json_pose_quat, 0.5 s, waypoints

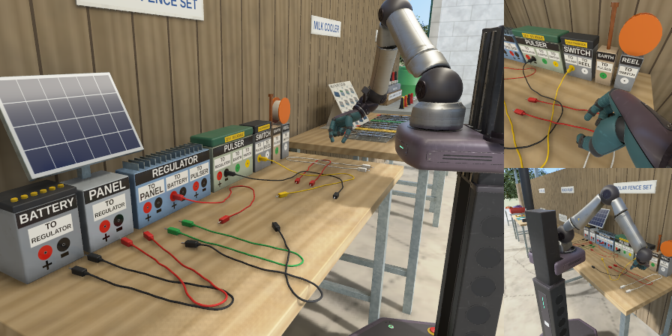R 309 -363 117, 14 56 -82, 97 -25 -1, 14, tips 15 26 125, 15 67 126, 6 43 74, -10 41 66, -22 39 59. Base. Camera 356 1155 425, 18 -94 -27, -98 -19 0
{"arm": {"position": [0.309, -0.363, 0.117], "rotation": [0.189, -0.753, -0.584, -0.237], "gripper": 0.014, "thumb": [0.015, 0.026, 0.125], "index": [0.015, 0.067, 0.126], "middle": [0.006, 0.043, 0.074], "ring": [-0.010, 0.041, 0.066], "little": [-0.022, 0.039, 0.059]}, "base": [0.000, 0.000, 0.000]}

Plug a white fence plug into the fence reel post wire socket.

{"arm": {"position": [0.285, -0.359, 0.093], "rotation": [0.248, -0.559, -0.771, -0.176], "gripper": 0.015, "ring": [-0.010, 0.041, 0.065], "little": [-0.021, 0.039, 0.059]}}
